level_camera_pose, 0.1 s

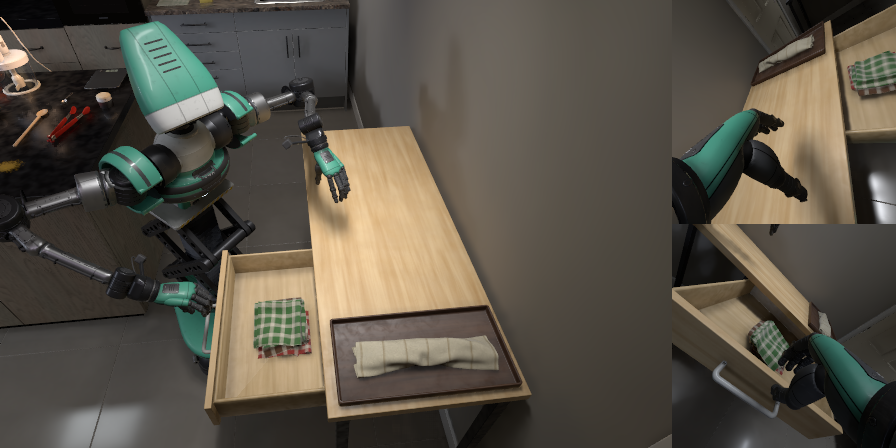R -391 977 649, 27 96 -1, 94 -26 21, 31, tips 15 24 124, 21 70 125, 4 70 125, -12 70 121, -28 72 109. L -27 863 1033, 2 100 -3, -59 4 81, 96, tips 15 12 123, 21 -104 125, 4 -106 126, -13 -107 121, -28 -105 102. Base. Camera 1863, 0 70 71, 100 0 0
R402744412527596499594474521031t500500500i500500500m500500500r500500500l500500500 L493716508502600497441504581096t500500500i500500500m500500500r500500500l500500500 B500500500

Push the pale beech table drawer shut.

R400749412530595487594473519022t500505499i500498500m500499500 Li500498500
